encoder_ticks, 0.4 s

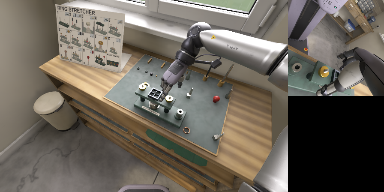R joints 124 41 58 88 152 86 85, 440 -100 956, 0 0 -100, -64 76 0, 61, tips 12 -10 103, 13 90 104, 5 37 62, -9 34 55. Torso joints 667. Base. Head 0 52. Camera 126 -2 1333, 62 0 -79, 0 -100 0
3458,2516,2709,3049,3780,3028,3014,61,12,-10,103,13,90,104,5,37,62,-9,34,55,667,0,0,2048,2047,2636

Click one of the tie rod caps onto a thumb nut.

3433,2466,2733,2992,3773,3121,2903,35,13,8,105,13,72,106,5,37,63,-9,34,55,667,0,0,2048,2047,2636
